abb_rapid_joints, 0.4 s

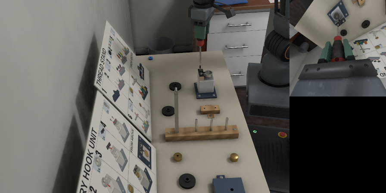R joints -35 3 87 0 90 47, 379 222 255, 1 0 -100, 22 98 0, 32. Torso joints 380. Base. Camera 289 1244 807, 24 -74 -63, -97 -24 -8
MoveAbsJ [-34.9,2.8,86.9,-0.2,89.8,47.5], vmax, fine, tool0;
g_MoveTo 31.6;
Set_torso [380.4];
Set_base [0.0,0.0,0.0];

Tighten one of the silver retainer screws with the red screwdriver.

MoveAbsJ [-34.7,2.9,87.7,0.6,88.7,96.5], vmax, fine, tool0;
g_MoveTo 21.9;
Set_base [0.1,0.0,0.0];
